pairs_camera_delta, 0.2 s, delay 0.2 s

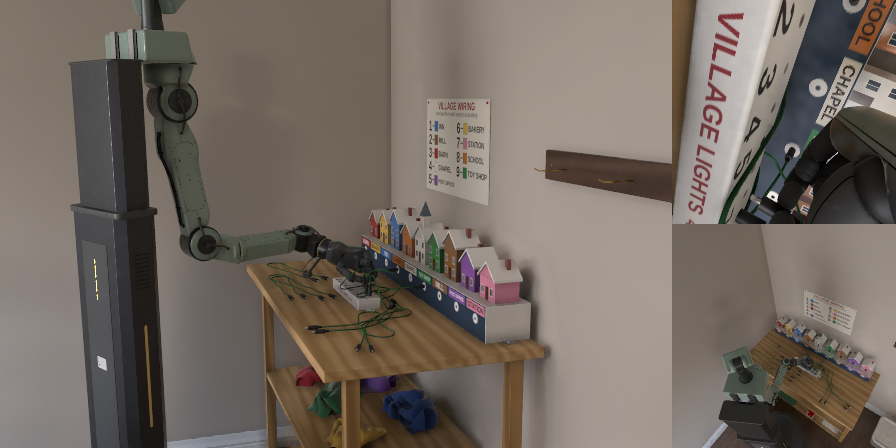R 91 168 2234, 39 47 -79, 90 -3 43, 0, tips 23 42 129, 25 65 131, 8 54 76, -13 52 67. Base. Camera 613, -2 -99 -17

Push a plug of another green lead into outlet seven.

position x=+0 y=+7 z=+2 rotation rx=+0.1 ry=-0.1 rz=+0.0 grip=+1 thumb thumb_x=+1 thumb_y=+9 thumb_z=-4 index index_x=+2 index_y=-10 index_z=-6 middle middle_x=+0 middle_y=+0 middle_z=+0 ring ring_x=+0 ring_y=+0 ring_z=+0 | base forward=+0 left=+0 turn_left=+0.0
